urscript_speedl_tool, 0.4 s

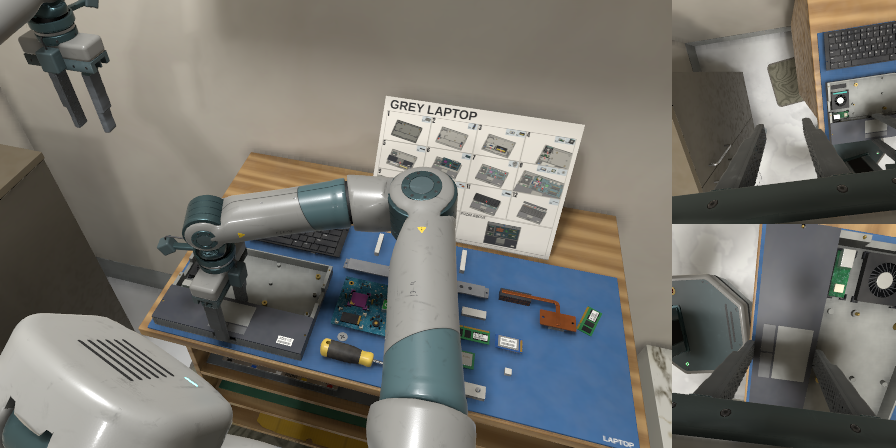R -207 835 563, 0 100 0, 27 0 96, 81. L -455 543 796, 1 100 0, 96 -1 -27, 52. Base. Camera 1696, 0 72 70, 100 0 0

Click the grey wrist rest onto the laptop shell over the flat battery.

speedl(in_tool([0.000, -0.001, 0.003, 0.00, 0.00, 0.00]), a=5) # right
rq_move(64) # right
speedl(in_tool([0.000, 0.000, 0.000, 0.00, 0.00, 0.00]), a=5) # left
rq_move(152) # left
set_base([0.000, 0.000, 0.000])
